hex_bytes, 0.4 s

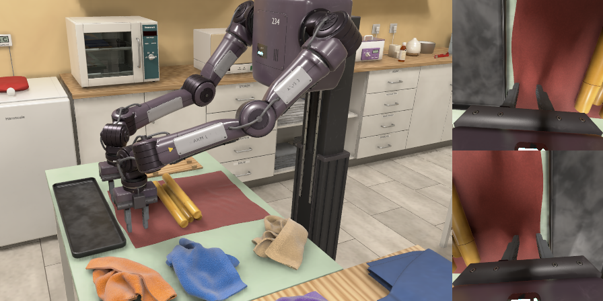R -322 664 1231, 0 100 0, -90 0 -44, 35. L -236 662 1059, 0 100 0, 89 0 45, 35. Base. Camera 1482, 1 38 93, 100 -2 0

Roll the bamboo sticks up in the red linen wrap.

8148047F5800800800AE38058127F8800800800AE8800800800
